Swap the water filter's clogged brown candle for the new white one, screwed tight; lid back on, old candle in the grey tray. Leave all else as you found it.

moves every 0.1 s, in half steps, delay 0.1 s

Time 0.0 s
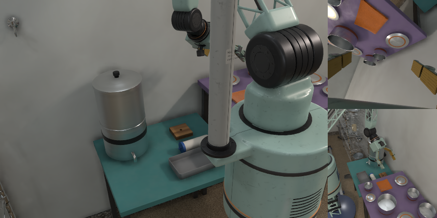C532 R560647590553567553424509564176e515473546

hold
R500504500
R500518500e500518500
R500536500e500536500
R500550500e499550504
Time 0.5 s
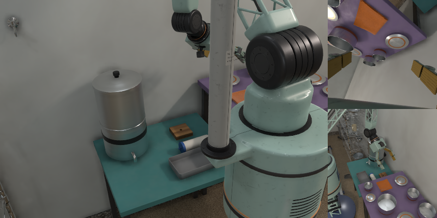C532 R560651590553567553424509564176e515477546

R500552500e495554509
R500548500e498548506
R500544500e500544500
R501544498e503544499
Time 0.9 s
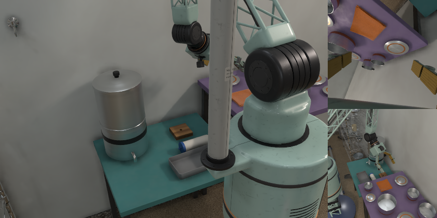C532 R560662590553567553424509564176e514487547

R500540500e504540495
R500526500e508526488
hold
hold
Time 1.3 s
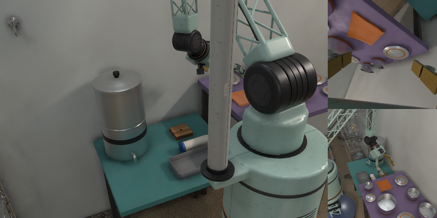C532 R560667590553567553424509564176e515493546

hold
hold
hold
B500499502
B500493509
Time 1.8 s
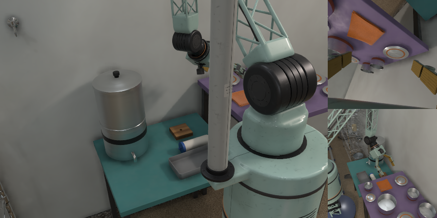C532 R560667590553567553424509564176e515493546

B500484521
B500473534
B499463547
B497455557
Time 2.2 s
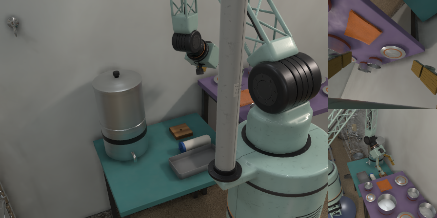C532 R556667592549567556420509559176e514493544

B495448566
B493443573
B489439577
B485437580
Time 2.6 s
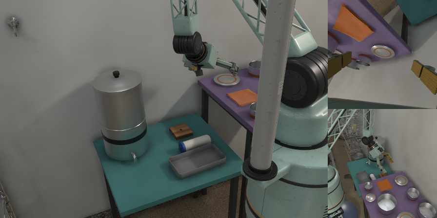C532 R547667592537566565410510542176e516493537

B481438580
B478441578
B476446574
B476452568
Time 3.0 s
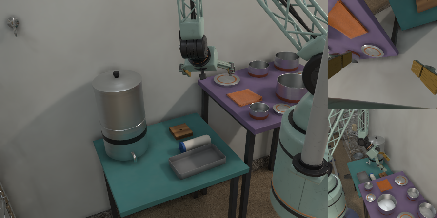C532 R541667586522566572403510521176e523493525

B477460560
B479468550
B483476539
B488484526
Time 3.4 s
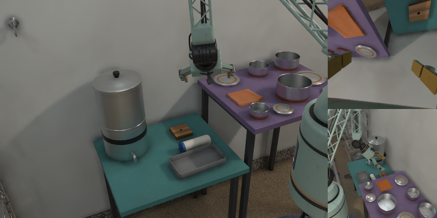C532 R538667578509566574401509504176e530493515

R499502502 B494492513
hold
hold
hold
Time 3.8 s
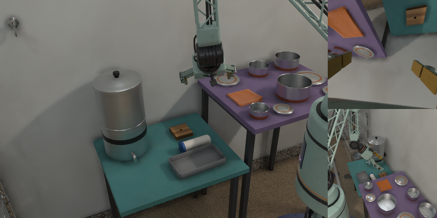C532 R538667576506567574400509500176e532493513

hold
hold
hold
R492496499499504504460
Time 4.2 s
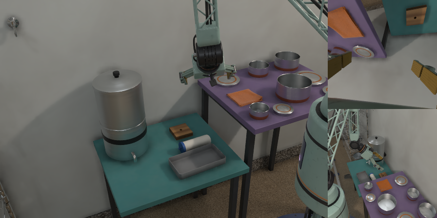C532 R538667576506567574400509500176e532493513

R482492496497512509460
R463484491492524518460
R443476489487534527460
R429470484482540534460
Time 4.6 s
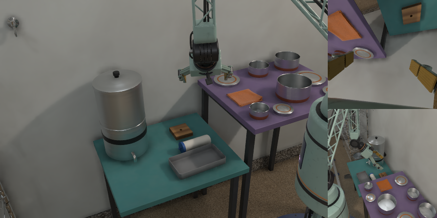C532 R533665575509570571401500512153e537487510

R422468482478542539460
R419468483475542542460
R419466483473540542460
R419466483472538543460
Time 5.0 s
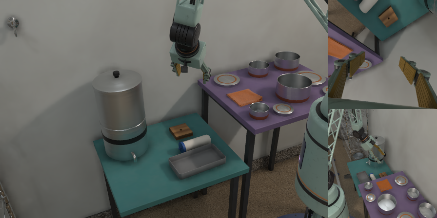C532 R517659571509581558413478544095e548478508

R419466485472536543472
R419466485472536545500
R419466485474538546500
R419464483474540544500
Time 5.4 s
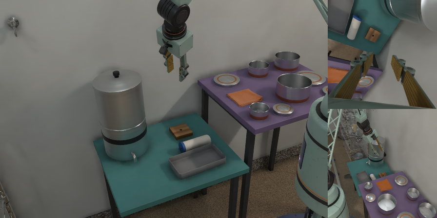C532 R500652567497591541438466570060e557472509

R419464483475540542500
R419464485475542542500
R419466485476544540500
R419466485476546538500
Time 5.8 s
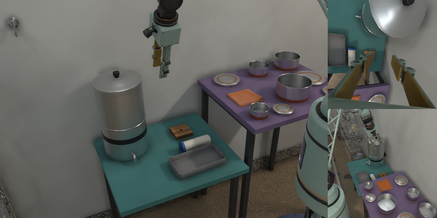C532 R483644564481594530473466590060e562469509

R419466485477546537500
R419466485476548532500
R419466483473548529500
R422468482472546526500
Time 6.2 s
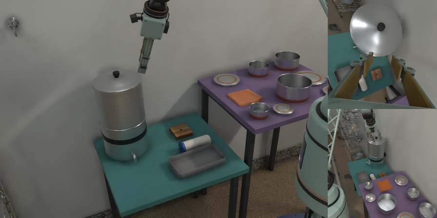C532 R466636561470592524513479597060e561469508

R429470484475542523500
R448480486482530517500
R469490492488516511500
R489496496494506506500
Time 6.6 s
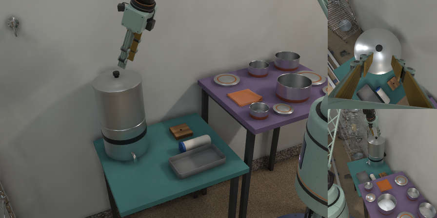C532 R453631558464591519541497591060e560470508

hold
R499500497
hold
R498502499
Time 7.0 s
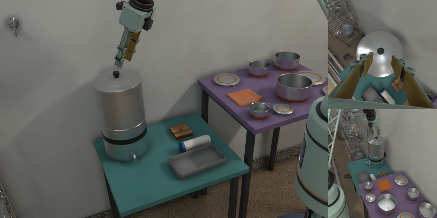C532 R452631558462591518542500591060e560470508

R493508502
R484518503
R472534503499498502500
R465548505499498502484
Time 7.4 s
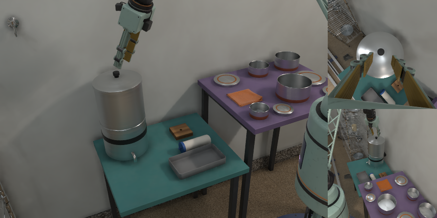C532 R450633558462591518542500591060e556473509

R468554508
R474550508
R483536507
R490524503
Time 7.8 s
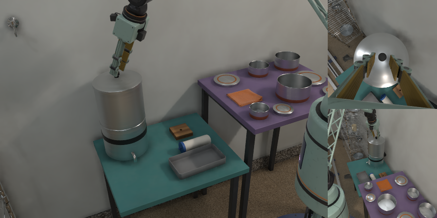C532 R443643560462591517541500591044e548480513

R497510501
hold
hold
R498502499500500500460
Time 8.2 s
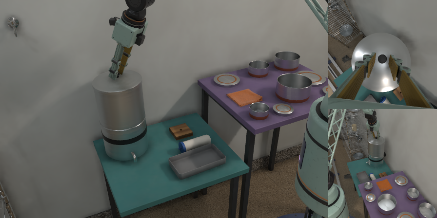C532 R443645560461591517541500591044e547480513

R498502499500500500460
R500502500500500500460
R500500500500500500468
R500500500
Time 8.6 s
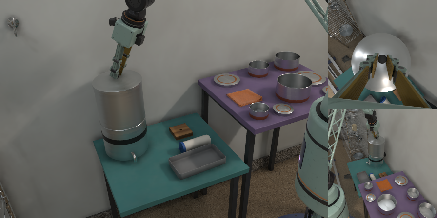C532 R443646560462591517541500591026e547481513

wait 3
R500492500
R501480498
R505460487500498500500
R508446469500496500500
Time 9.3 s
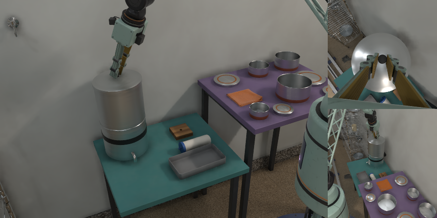C532 R443643560461591517541500591026e549478512

R519450439500492500500
R528466412501490498500
R532484393503486499500
R536494381501486498500
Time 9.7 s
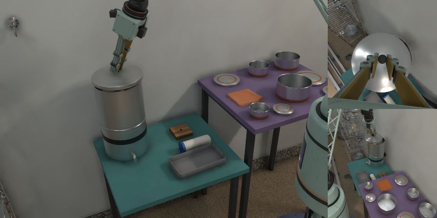C532 R446635549460590516537500593026e555472505

R538500378499484497500
R538500378497484497500
R538502378495482496500
R537508379497482497500
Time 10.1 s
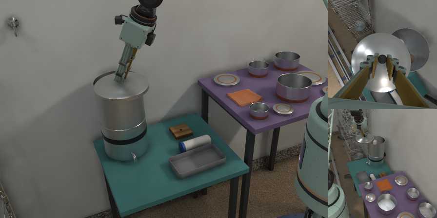C532 R455634521458590513525498597026e562465490

R534530389497484497500
R529552404496488499500
R519586432496492499500
R511612455
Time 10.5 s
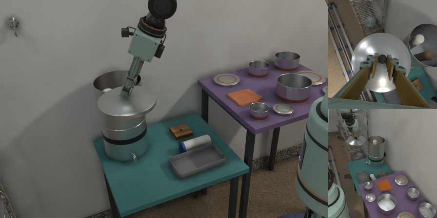C532 R461641501457590507515499599026e558467484

R503634473499498497500
R501642490
R501640498
R501640498
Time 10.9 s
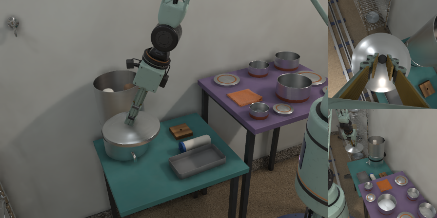C532 R462669496458591506514500599026e534484486

R502636501
R502638501
R502638501
R502636501
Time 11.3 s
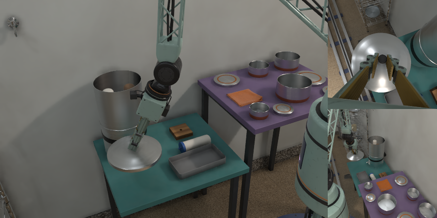C532 R462698496458591506514500599026e512508489

R502630501
R502622501
R502600501
R503572499
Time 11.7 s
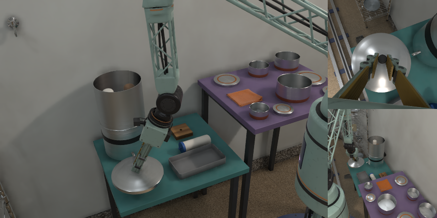C532 R462724496458591506514500599026e497532491

R501542498
R500524500
R502510501
hold
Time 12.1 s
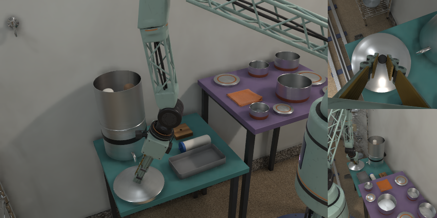C532 R462733496458591506514500599026e494538492

hold
R500502500500500500519
hold
hold
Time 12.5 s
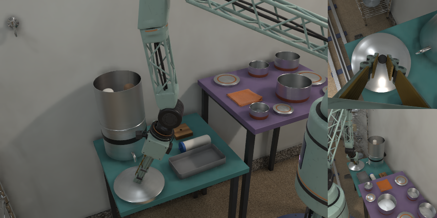C532 R462733496458591506514500599032e494538492

hold
hold
hold
R500498500500500500505
